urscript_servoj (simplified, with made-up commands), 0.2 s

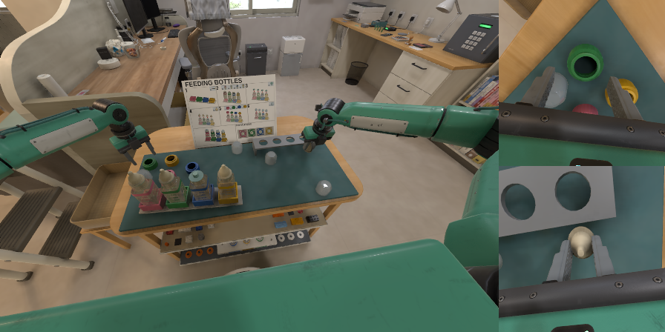R joints 96 58 -110 100 -99 64 -136, 629 -360 770, 23 0 -97, 1 -100 0, 26. L joints 87 49 -95 83 89 -82 71, 664 346 782, 0 -1 -100, 60 -80 1, 70. Torso joints 496. Base. Camera 132 -12 1283, 64 -10 -77, -15 -99 0
right: servoj([1.6791, 1.0204, -1.9272, 1.7524, -1.7349, 1.1224, -2.3702])
right: rq_move(194)
left: servoj([1.5190, 0.8568, -1.6556, 1.4569, 1.5536, -1.4359, 1.2449])
left: rq_move(93)
set_torso([0.496])
set_base([0.000, 0.000, 0.0000])

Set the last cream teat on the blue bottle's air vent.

right: servoj([1.7275, 1.0240, -1.8970, 1.7861, -1.7034, 1.1920, -2.3568])
right: rq_move(199)
set_base([0.000, 0.000, -0.0002])
